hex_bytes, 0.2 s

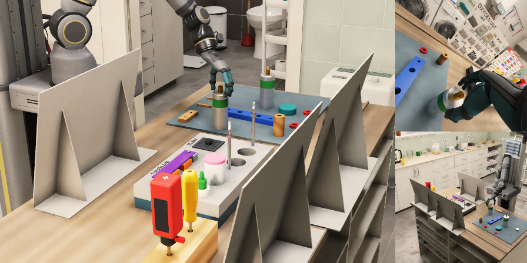R 58 564 1633, -1 100 0, 54 0 -84, 57, tips 13 4 104, 20 74 105, 5 74 105. Base. Camera 689, -1 39 92, 100 1 0

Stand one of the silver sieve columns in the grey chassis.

80A80489E800800800493800800800800800800800800800800800800
